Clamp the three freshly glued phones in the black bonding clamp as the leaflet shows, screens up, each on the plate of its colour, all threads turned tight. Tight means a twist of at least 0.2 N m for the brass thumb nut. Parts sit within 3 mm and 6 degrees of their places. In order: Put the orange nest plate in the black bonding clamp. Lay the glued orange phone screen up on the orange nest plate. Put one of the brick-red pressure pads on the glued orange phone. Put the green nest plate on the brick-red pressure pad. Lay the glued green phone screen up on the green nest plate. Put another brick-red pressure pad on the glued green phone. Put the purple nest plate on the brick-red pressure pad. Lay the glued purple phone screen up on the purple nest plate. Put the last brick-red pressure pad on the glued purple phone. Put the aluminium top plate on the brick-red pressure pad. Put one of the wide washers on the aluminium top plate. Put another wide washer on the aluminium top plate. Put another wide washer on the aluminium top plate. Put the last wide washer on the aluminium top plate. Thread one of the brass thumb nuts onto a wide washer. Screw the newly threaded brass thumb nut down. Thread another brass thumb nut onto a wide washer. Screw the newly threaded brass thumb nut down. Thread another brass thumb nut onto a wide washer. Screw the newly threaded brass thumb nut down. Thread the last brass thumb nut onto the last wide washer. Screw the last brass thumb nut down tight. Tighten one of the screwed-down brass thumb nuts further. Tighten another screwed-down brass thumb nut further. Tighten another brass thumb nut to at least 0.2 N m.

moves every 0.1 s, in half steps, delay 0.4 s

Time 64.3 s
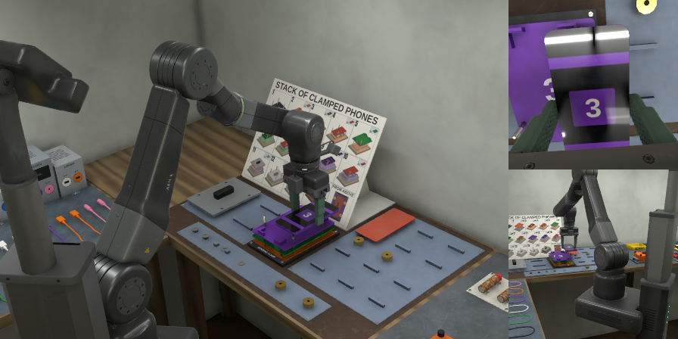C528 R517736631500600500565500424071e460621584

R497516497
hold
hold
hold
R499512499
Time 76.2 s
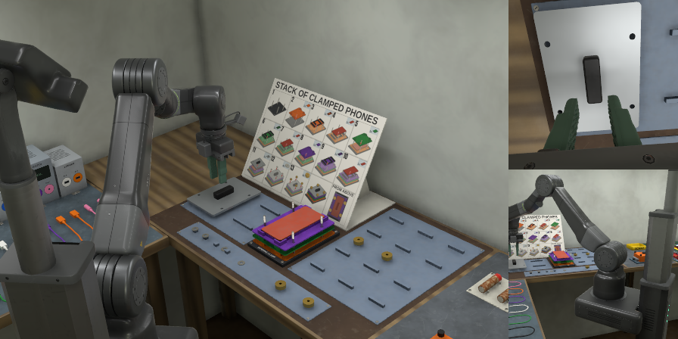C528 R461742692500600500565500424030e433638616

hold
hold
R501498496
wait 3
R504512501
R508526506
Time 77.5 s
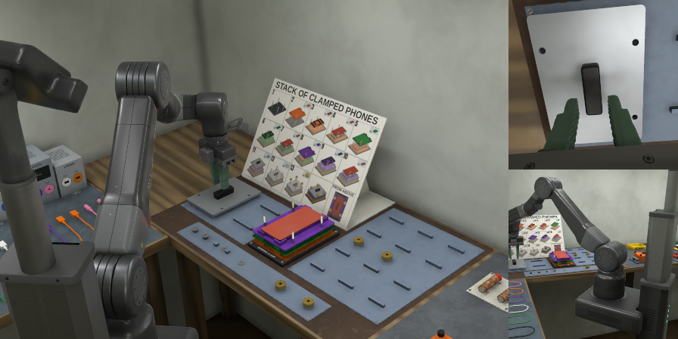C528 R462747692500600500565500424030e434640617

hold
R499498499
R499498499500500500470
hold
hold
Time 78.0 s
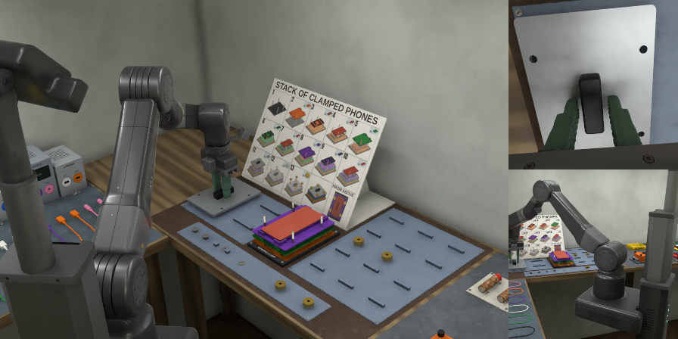C528 R463753692500600500565500424030e434644620

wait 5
R500480500
R500460500
R500432497501500499500
R501414496
R510420485
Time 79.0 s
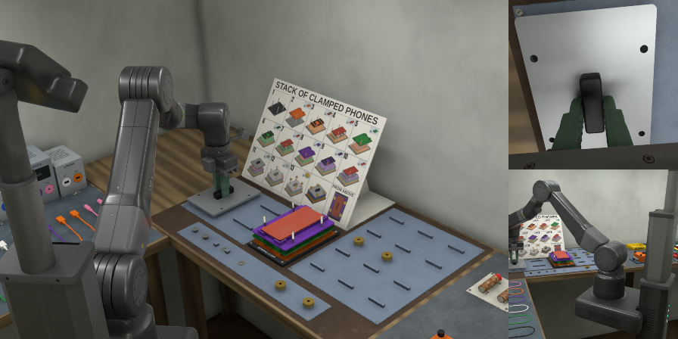C528 R462753692500600500565500424020e434643620

R524442471
R542468448
R556486431
R566496419
R569496416
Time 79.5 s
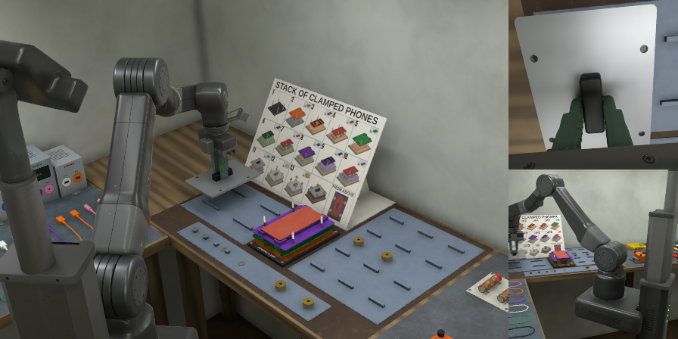C528 R463737691500600500565500424020e434636614

R569496416
R569496416
R569496416
R569496416
R568496417
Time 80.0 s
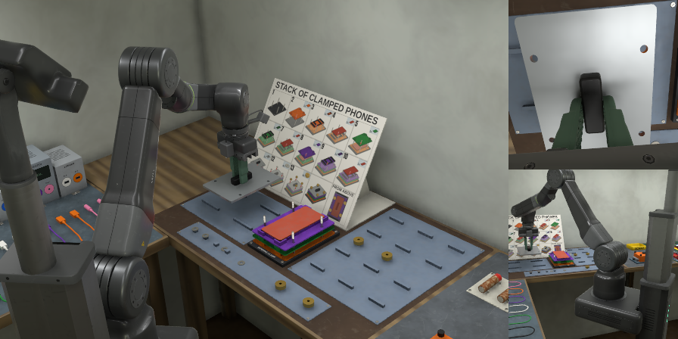C528 R481734671500600500565500424020e443626601

R566496419
R558496427
R547498440
R529506461
R513512482
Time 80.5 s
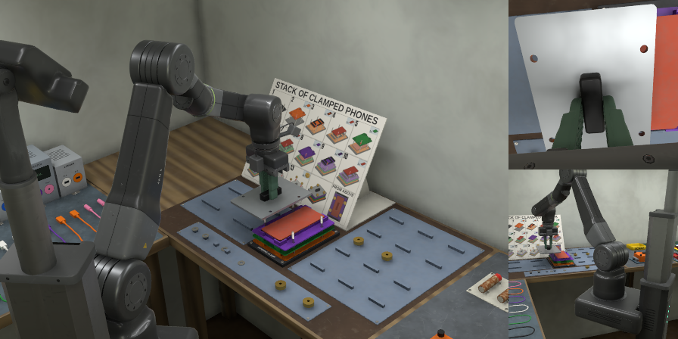C528 R498734652500600500565500424020e450622592

R503510494
hold
hold
hold
hold
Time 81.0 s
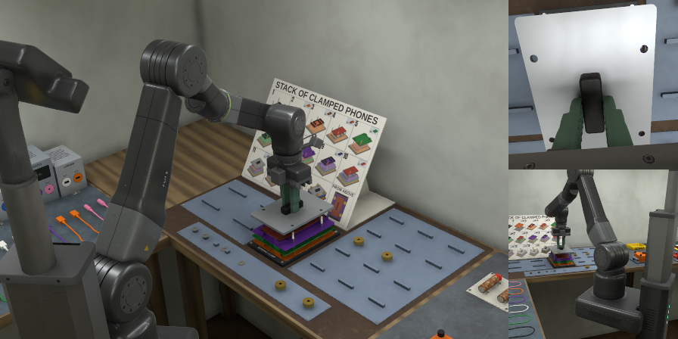C528 R509736639500600500565500424020e456621587

hold
R496496499
hold
R497494500
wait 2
R497498497
R497500497
R497502497
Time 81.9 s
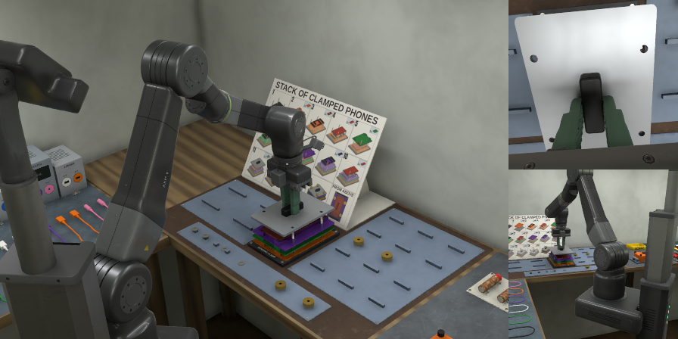C528 R509736639500600500565500424020e456621588

R497506497
R499508499
R499508499
R499506499
hold
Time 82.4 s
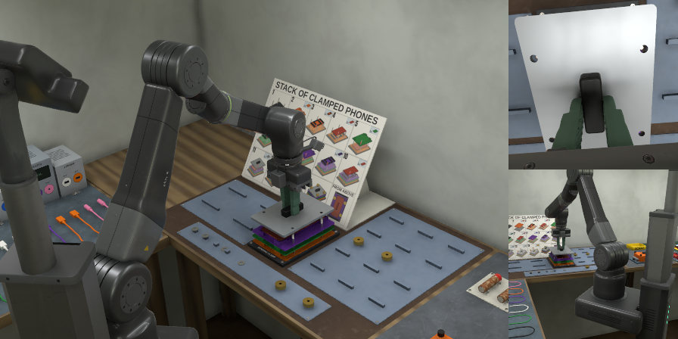C528 R509737638500600500565500424020e456621588

hold
hold
R497504497
R499510499
R499512499
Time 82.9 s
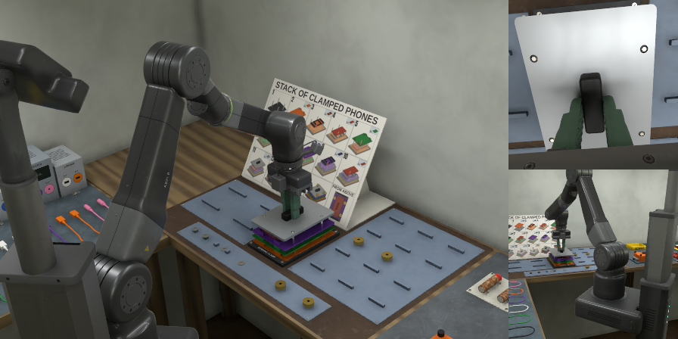C528 R509739638500600500565500424020e457622589

R497510500500500500510
hold
R499498499
R499498499
hold
hold
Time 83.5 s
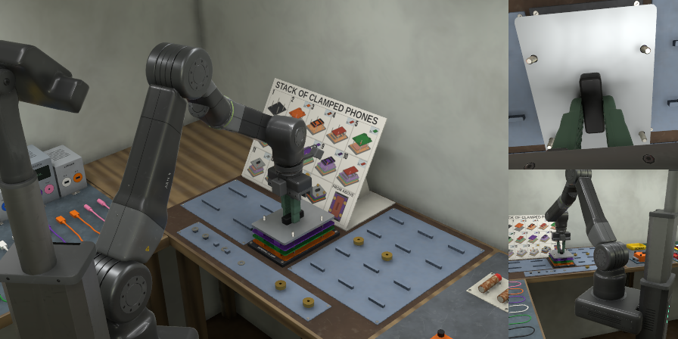C528 R509743638500600500565500424020e458623590

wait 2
R496480496
R490464493500500500496
R473462481
R452474468
R433484454
R417492444
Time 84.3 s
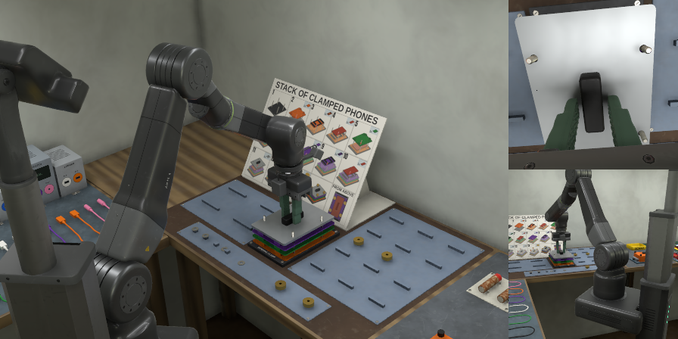C528 R509741638500600500565500424030e457623590

R412498441
R414500441
R426506447
R438518457
R461538474
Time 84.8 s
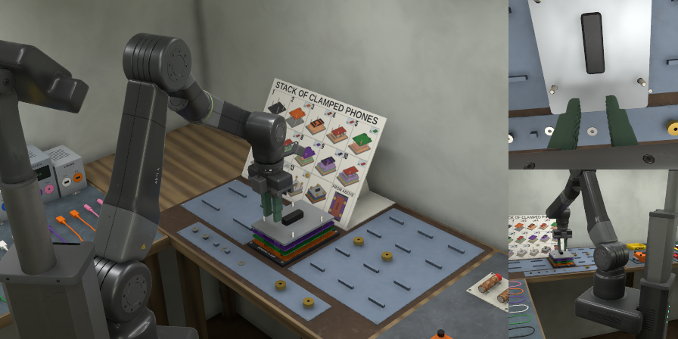C528 R493735627500600500565500424026e445612578

R482552487
R496550496
R499536499
R499518499
R499504499
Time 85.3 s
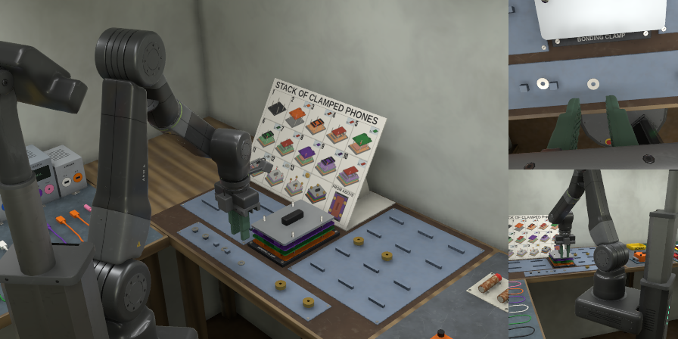C528 R477741617500600500565500424026e440610576

hold
hold
R499512499
R500526500
R500536500
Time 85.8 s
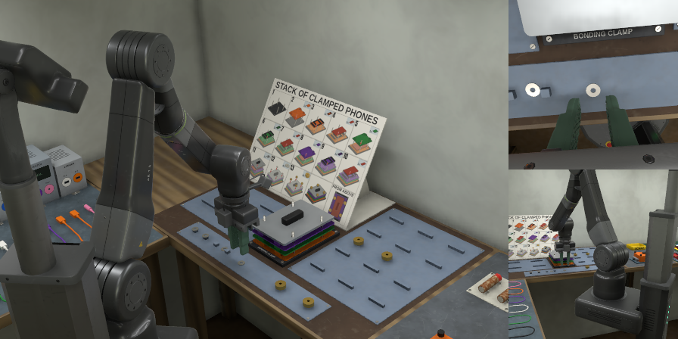C528 R477748616500600500565500424026e442612580

R499536499
R497530497
R499522499
hold
R500502497
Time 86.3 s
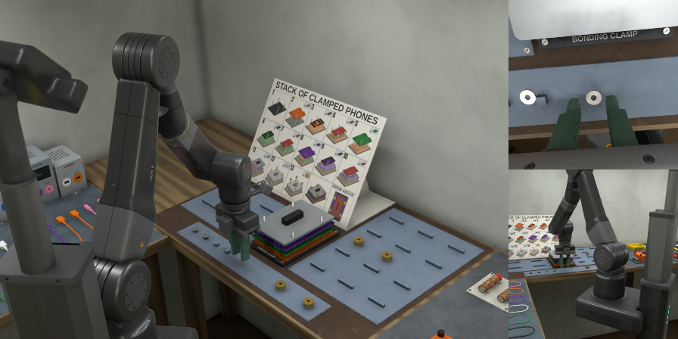C528 R477754617500600500565500424026e444615583

hold
R499500499500500500475
hold
hold
hold
hold
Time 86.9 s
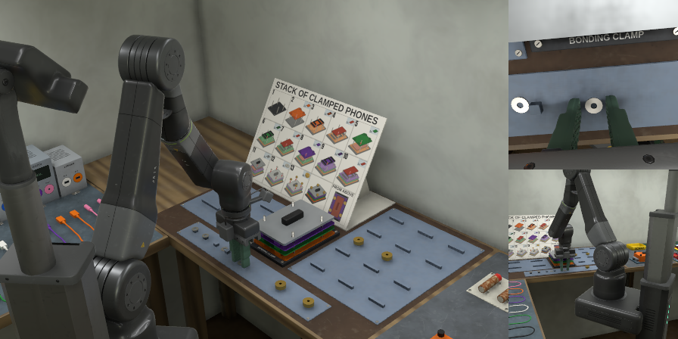C528 R477758617500600500565500424025e445617587

hold
R500484497
R500462497
R499438499
R499422499
R504420504
R511432514
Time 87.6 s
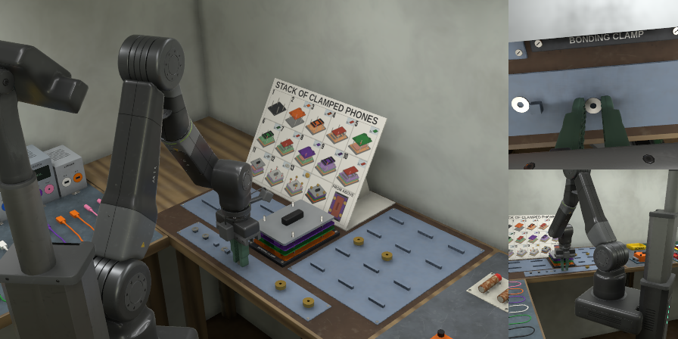C528 R477757617500600500565500424016e445617586

R528456534
R543478553
R557494567
R563500576
R565500579
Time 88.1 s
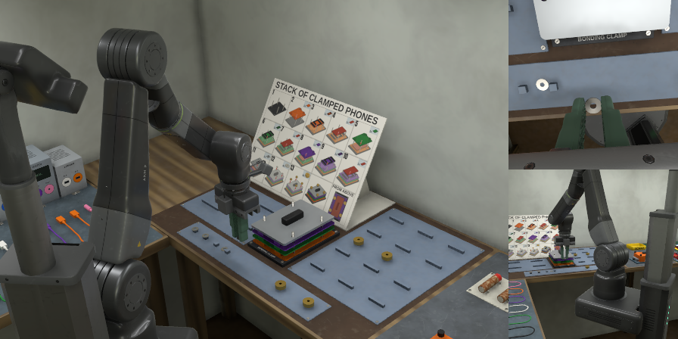C528 R479737619500600500565500424016e440609574

R565500579
R564500577
R561500574
R554500564
R543502550
